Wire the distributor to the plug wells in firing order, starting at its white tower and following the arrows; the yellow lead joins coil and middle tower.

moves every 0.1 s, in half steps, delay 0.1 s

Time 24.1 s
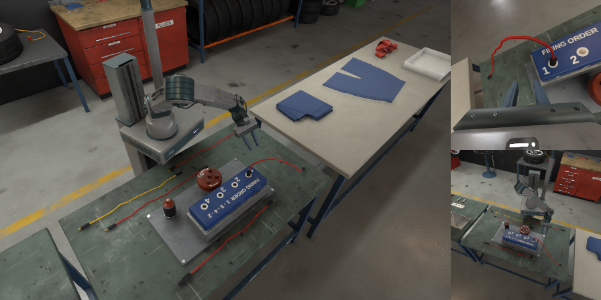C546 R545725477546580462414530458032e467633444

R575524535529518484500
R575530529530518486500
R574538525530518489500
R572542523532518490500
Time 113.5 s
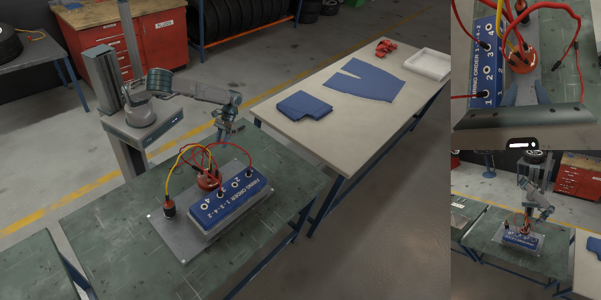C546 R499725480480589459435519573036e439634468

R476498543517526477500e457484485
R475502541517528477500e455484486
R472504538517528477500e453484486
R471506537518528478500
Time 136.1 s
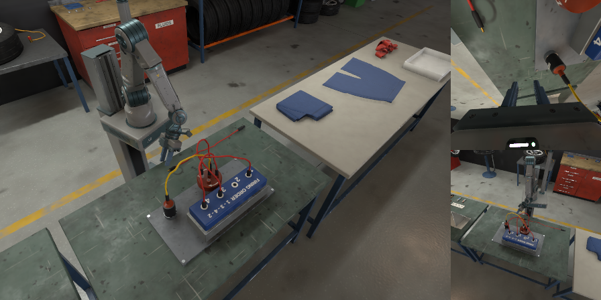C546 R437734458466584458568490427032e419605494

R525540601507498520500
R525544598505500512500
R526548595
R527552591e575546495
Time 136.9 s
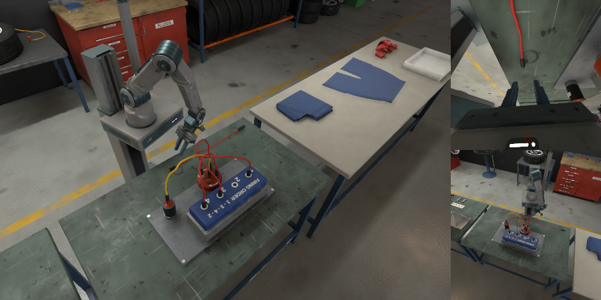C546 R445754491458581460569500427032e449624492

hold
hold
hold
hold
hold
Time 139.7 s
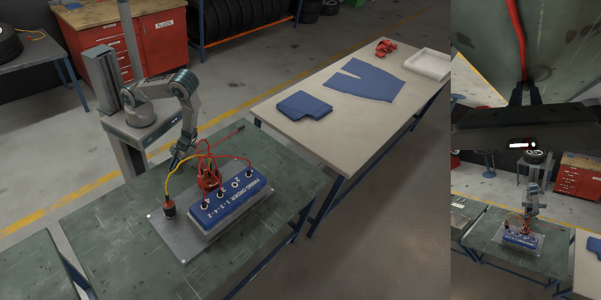C546 R435775482458582461568500427014e460642482

R519422470507502499500
R526434472516502497500
R532464491526502493500
R539488508533502489500
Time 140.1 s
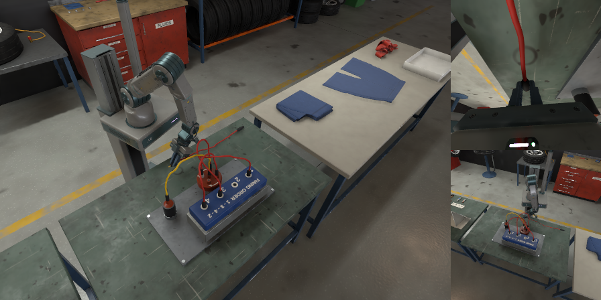C546 R440762478460587471567506426014e445627481

R547500517535500485500e447492459
R556504517532496479500e452500457
R561504515530494476500
R570502510526494472500
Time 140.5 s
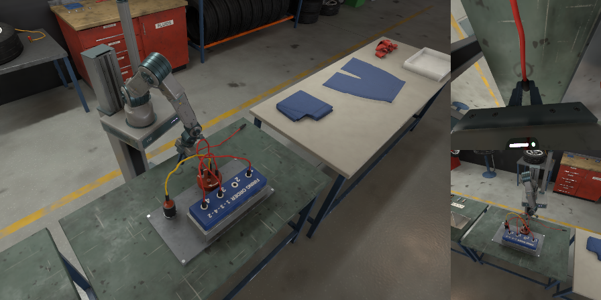C546 R451763482472596492570514430014e435626473

R575500503522494467500
R577494496516494464500
R574488490511492464500
R555476481505492463500
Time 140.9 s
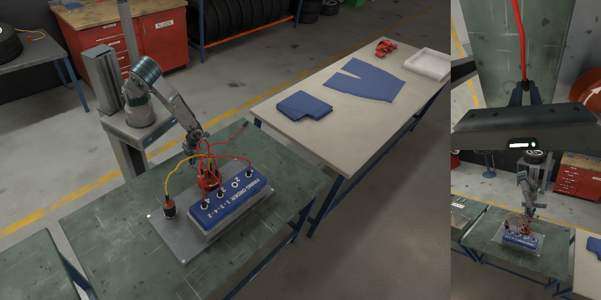C546 R467762481496600503576505435014e428626468

R530464468497494463500
R500458455491502465500
R479460444488510471500
R468466440490516477500
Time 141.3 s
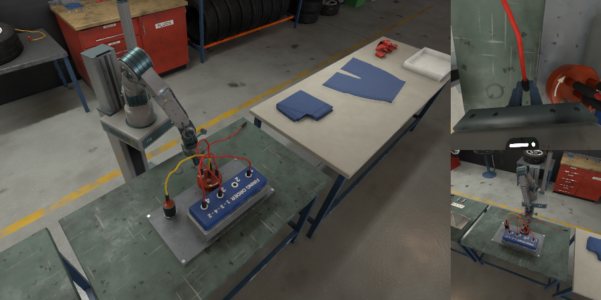C546 R469754472520598498574483435014e420616475

R473472449496518480500e523462574
R483476456498518480500e525476555
R491478460501518480500e505488527
R493478456506522476500
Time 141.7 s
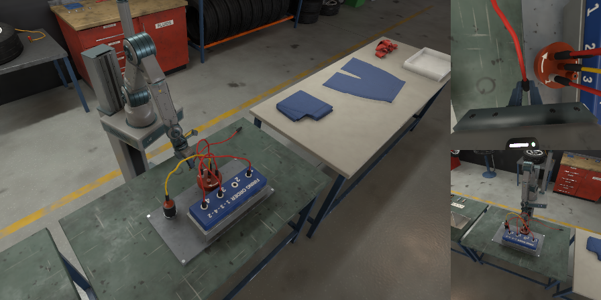C546 R465749463534594492562472427014e423611486

R498478456509524474500
R505476458512524471500
R511476461512524471500
R515478463514522471500
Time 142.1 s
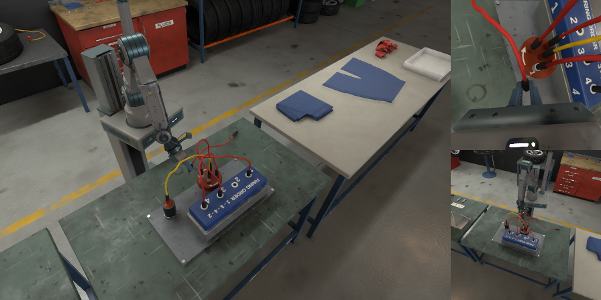C546 R466744454550586492542468415014e417611483

R519478461514520471500
R522478462517520471500
R523476463520520471500
R525478465521518473500
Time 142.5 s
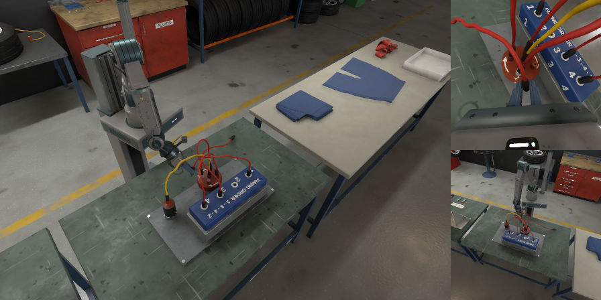C546 R470739446566575493522472407014e412613477

R526480466521514473500
R528484478526510475500
R532488488530506476500
R543492500532500482500
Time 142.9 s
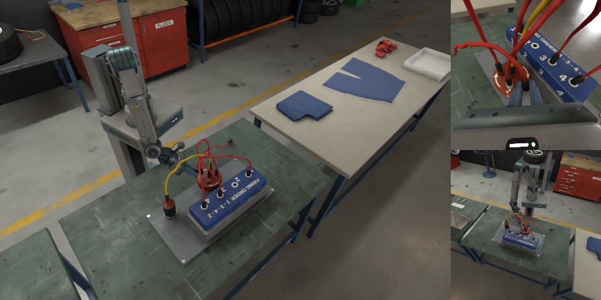C546 R476736441578563500511487401014e410618469

R552496507528498486500
R557500510517498493500
R550504509507500496500
R529504506
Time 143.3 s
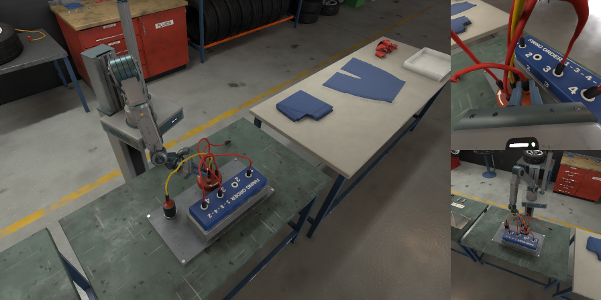C546 R487736442582557510512500401014e413623465

hold
hold
hold
hold
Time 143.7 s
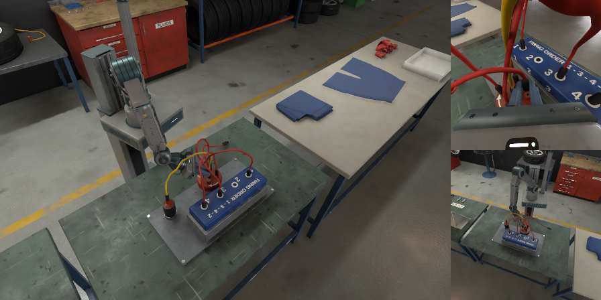C546 R488736443582557510512500401014e414623465

hold
hold
hold
hold
hold
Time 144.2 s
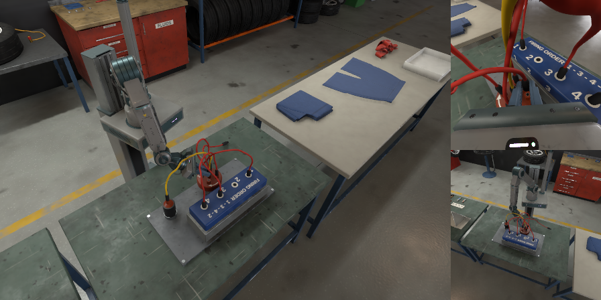C546 R488736443582557509512500401014e414623465

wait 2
R496514498501500501500
R492526497
R495528497
R501520499
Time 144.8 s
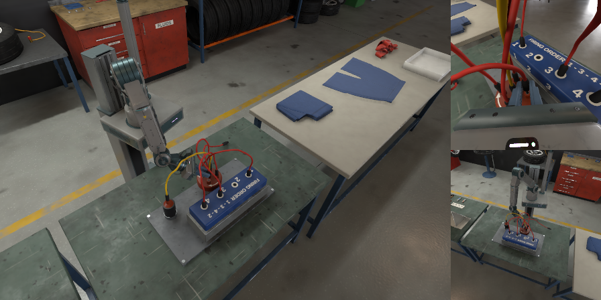C546 R487739442582557510512501401014e414626462

R507516502
R510516502
R508516501
R503514500
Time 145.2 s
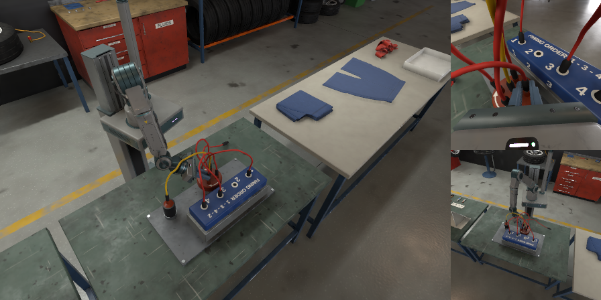C546 R488742442582557510512501401014e415628461

R503514500
hold
hold
hold
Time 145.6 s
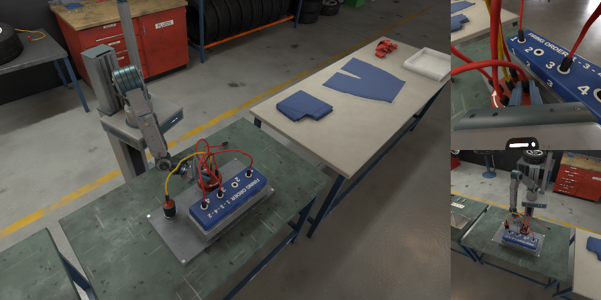C546 R488744442582557510512501401014e415629460

hold
hold
hold
R501510499
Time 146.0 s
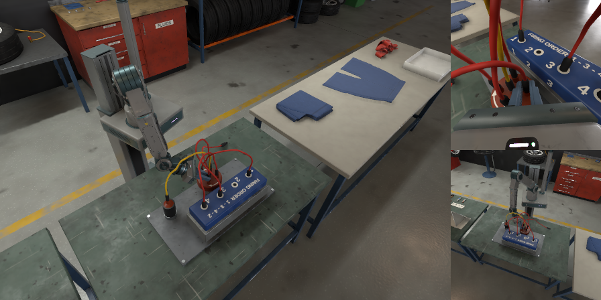C546 R488744442582557510512501401014e415629460

R500518500
R500524500500500503500
R500530500500500506500
R500536500
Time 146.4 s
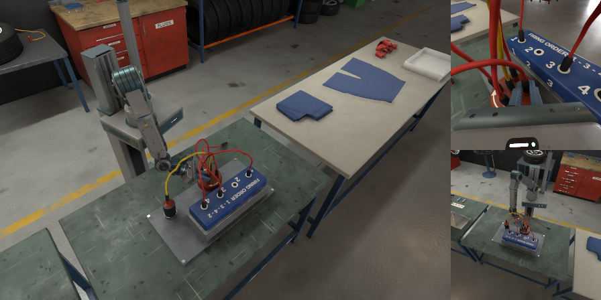C546 R488745442582556510512500401014e416631458

R500534500499500508500
R500536500
R500534500
R500524500499500508500
